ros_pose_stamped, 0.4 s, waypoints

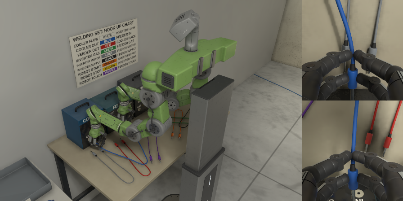R 459 55 141, -1 -1 -100, 0 100 -1, 0, tips 19 -8 147, 18 6 147, -18 13 145, -18 -12 145. L 493 268 64, 0 0 -100, 0 100 0, 0, tips 19 8 148, 18 -8 147, -18 -12 144, -18 13 144. Base. Camera -622 1029 1227, 56 -64 -53, -75 -66 1
right_pose: {position: {x: 0.4587, y: 0.0551, z: 0.1407}, orientation: {x: 0.000, y: -1.000, z: 0.005, w: 0.003}}
right_gripper: {position: 0.0000}
right_thumb: {thumb_x: 0.0187, thumb_y: -0.0079, thumb_z: 0.1473}
right_index: {index_x: 0.0184, index_y: 0.0065, index_z: 0.1470}
right_middle: {middle_x: -0.0184, middle_y: 0.0125, middle_z: 0.1447}
right_ring: {ring_x: -0.0184, ring_y: -0.0121, ring_z: 0.1445}
left_pose: {position: {x: 0.4927, y: 0.2678, z: 0.0635}, orientation: {x: -0.001, y: -1.000, z: 0.001, w: 0.001}}
left_gripper: {position: 0.0005}
left_thumb: {thumb_x: 0.0187, thumb_y: 0.0080, thumb_z: 0.1477}
left_index: {index_x: 0.0184, index_y: -0.0084, index_z: 0.1473}
left_middle: {middle_x: -0.0184, middle_y: -0.0116, middle_z: 0.1439}
left_ring: {ring_x: -0.0184, ring_y: 0.0126, ring_z: 0.1443}
base: {forward: 0.0000, left: 0.0000, turn_left: 0.000}

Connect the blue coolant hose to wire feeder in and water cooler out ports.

right_pose: {position: {x: 0.4777, y: 0.0695, z: 0.0668}, orientation: {x: 0.000, y: -1.000, z: -0.001, w: -0.001}}
right_thumb: {thumb_x: 0.0184, thumb_y: 0.0227, thumb_z: 0.1274}
right_index: {index_x: 0.0184, index_y: -0.0342, index_z: 0.1163}
right_middle: {middle_x: -0.0184, middle_y: -0.0231, middle_z: 0.1227}
right_ring: {ring_x: -0.0184, ring_y: 0.0225, ring_z: 0.1226}
left_pose: {position: {x: 0.4931, y: 0.2680, z: 0.0635}, orientation: {x: -0.002, y: -1.000, z: 0.001, w: 0.001}}
left_gripper: {position: 0.0000}
left_thumb: {thumb_x: 0.0184, thumb_y: -0.0233, thumb_z: 0.1272}
left_index: {index_x: 0.0184, index_y: 0.0337, index_z: 0.1170}
left_middle: {middle_x: -0.0184, middle_y: 0.0211, middle_z: 0.1240}
left_ring: {ring_x: -0.0184, ring_y: -0.0210, ring_z: 0.1230}
